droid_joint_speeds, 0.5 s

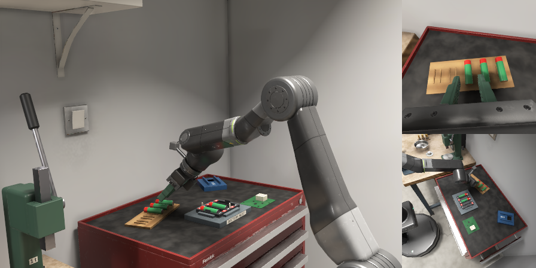R joints 8 34 70 28 37 139, 726 -83 73, 66 20 -72, 29 -96 0, 33. Torso joints 401. Base. Camera -187 872 492, 61 -77 -17, -79 -62 -3

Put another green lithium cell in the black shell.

[-0.02, 0.03, -0.02, 0.00, -0.02, 0.00, 0.70, 0.000, 0.000, 0.000, 0.000]
